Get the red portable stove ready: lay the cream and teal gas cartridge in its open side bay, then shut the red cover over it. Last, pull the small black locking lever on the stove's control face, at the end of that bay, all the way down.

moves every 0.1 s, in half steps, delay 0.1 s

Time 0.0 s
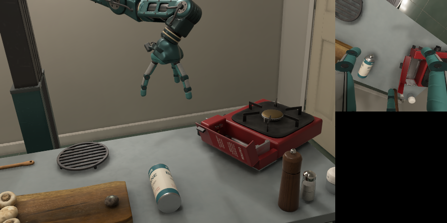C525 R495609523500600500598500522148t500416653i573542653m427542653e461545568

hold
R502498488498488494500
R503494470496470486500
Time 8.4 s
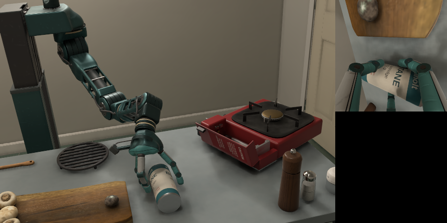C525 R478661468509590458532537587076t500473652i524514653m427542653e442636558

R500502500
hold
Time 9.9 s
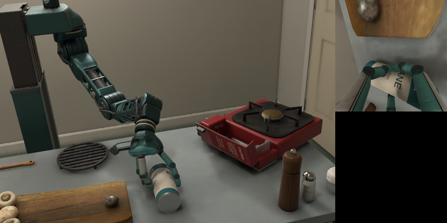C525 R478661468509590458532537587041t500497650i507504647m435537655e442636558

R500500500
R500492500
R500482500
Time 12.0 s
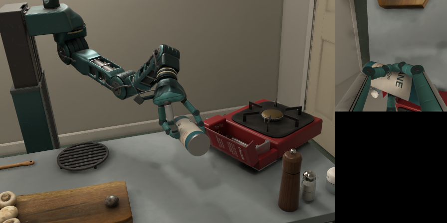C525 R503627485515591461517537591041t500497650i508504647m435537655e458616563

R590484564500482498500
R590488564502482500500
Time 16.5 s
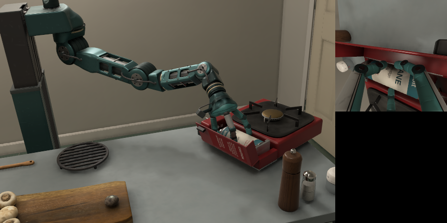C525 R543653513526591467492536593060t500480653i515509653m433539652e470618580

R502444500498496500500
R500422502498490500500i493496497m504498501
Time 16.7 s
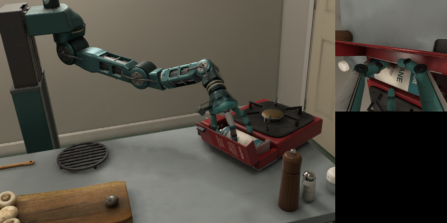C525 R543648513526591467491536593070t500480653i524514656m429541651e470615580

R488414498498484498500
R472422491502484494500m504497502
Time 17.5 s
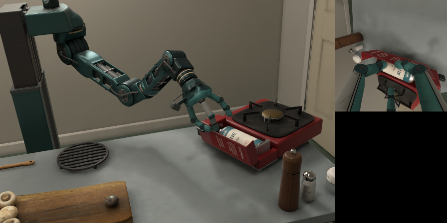C525 R526637505545587480487529595060t500480653i516509653m434538653e458629569

R504544504506500494500
R502530502
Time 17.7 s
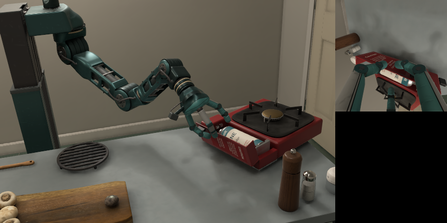C525 R526643506548586482487527595060t500480653i516509653m434538653e456633569

hold
R500504500
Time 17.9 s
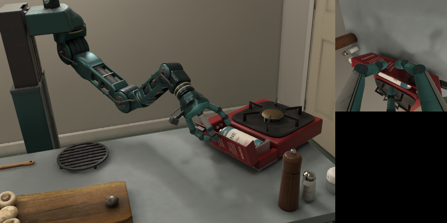C525 R526645506548586483488526596060t500480653i516509653m434538653e455635569

hold
hold
hold
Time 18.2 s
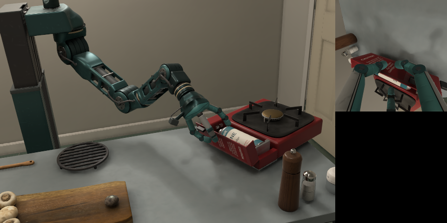C525 R526645506548586483488526596060t500480653i516509653m434538653e455636569

hold
R500500500
hold
R502500500
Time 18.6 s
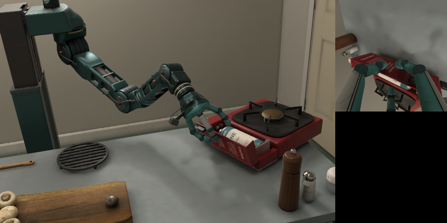C525 R526645506548586483488526596060t500480653i516509653m434538653e455636569

hold
R500500500
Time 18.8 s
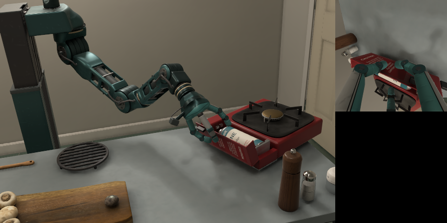C525 R527645506548586483488526596060t500480653i516509653m434538653e455635569

R500498502
R506490508502500498500
R516480516
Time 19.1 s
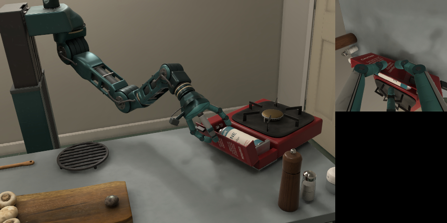C525 R527645506548586483488526596060t500480653i516509653m434538653e455635569

R527474521502500496500
R535472527504500494500
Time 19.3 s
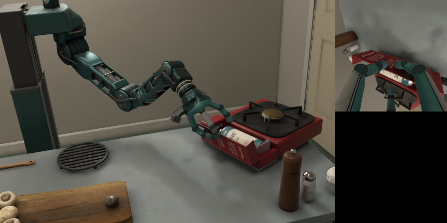C525 R530642508549585483488525596060t500480653i516509653m434538653e457633570

R541470533506500494500
R543472533506500494500m500500499
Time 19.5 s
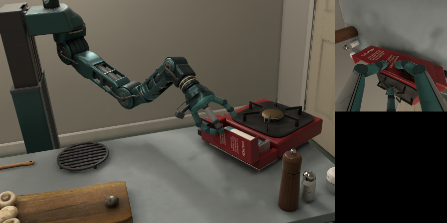C525 R534639511551584485489524596060t500480653i516509653m434538653e459631571

R545482535506500492500i499499499
R545490535506500492500i498499499
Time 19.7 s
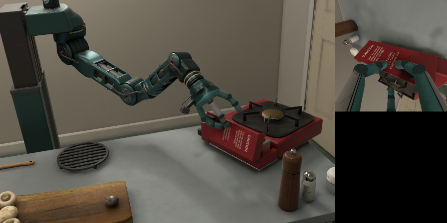C525 R537637514553584486489522597060t500480653i516509653m434538653e460629572

R545498535506500492500i498499499
R545506535506500492500
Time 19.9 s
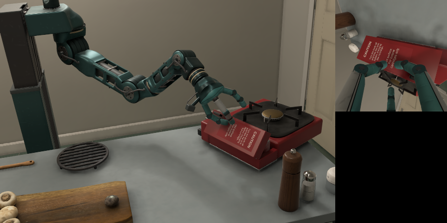C525 R542636518555582488490521597059t500480653i515509652m434538652e462628573

R543518533506500492500
R541524531504500494500i501500500
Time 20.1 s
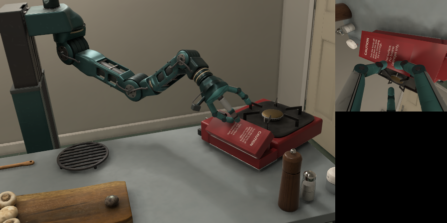C525 R547637521558581490490519598058t500480653i514508652m434538652e464627575

R533528527504500494500
R527528521504500494500i501501501
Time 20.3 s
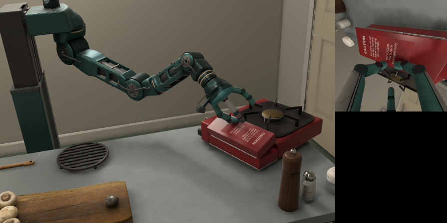C525 R551639525560580491491518598058t500480653i514508652m434538652e465627577

R518526513504500496500
R512518510
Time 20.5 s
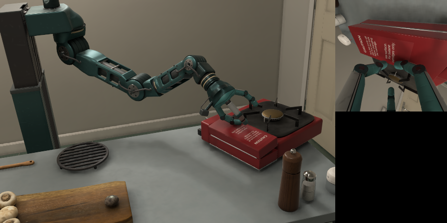C525 R554643527561579492491516598059t500480653i515509652m434538652e466628579

hold
R502502502500500498500
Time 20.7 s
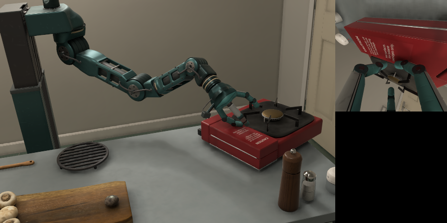C525 R555644527561579493491516598059t500480653i515509653m434538652e466628580

hold
hold
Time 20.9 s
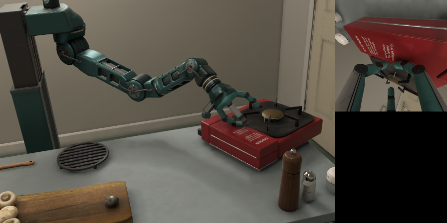C525 R555644528562578493491516598059t500480653i515509653m434538652e466629580

R492478506508504492500t500493500i508505500m503498500
R484456514517510482500m508495500
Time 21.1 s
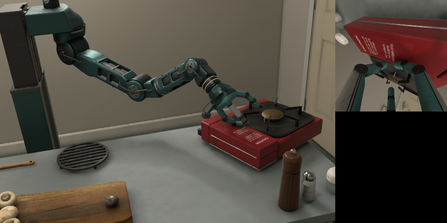C525 R555644528562578493492515598059t500480653i515509653m434538652e466629580

R467448523535520461500m511494500
R453456529553528447500m511494500
